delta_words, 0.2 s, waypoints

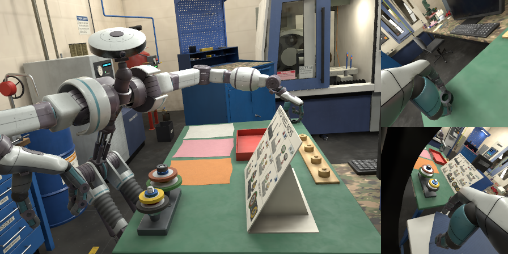R -328 320 581, 0 100 -1, 80 1 60, 58, tips 21 18 154, 30 97 155, 6 97 155. L 555 525 1752, 0 100 -1, -92 0 39, 18, tips 21 -29 153, 23 -82 154, 9 -54 80. Base. Camera 546, -3 28 96, 99 11 0

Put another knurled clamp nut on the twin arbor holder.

R right 1 tipaway 0 close 1t500500500i500500500m500500500 L up 2 close 15t501490498i501510497m500499499 B500500500
